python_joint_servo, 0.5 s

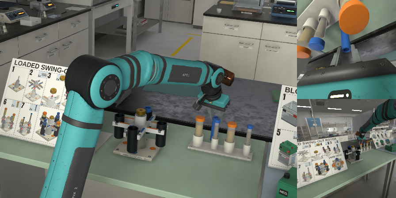R joints 44 14 91 3 48 -7, 672 -571 903, 36 -28 -89, 62 78 0, 28. Camera -808 -219 1570, 92 -5 -38, -3 -100 6
arm.servo_j([0.763, 0.249, 1.585, 0.058, 0.835, -0.124])
arm.gripper.move(0.028)

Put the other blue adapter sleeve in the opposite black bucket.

arm.servo_j([0.765, 0.223, 1.495, 0.061, 0.944, -0.129])
arm.gripper.move(0.022)
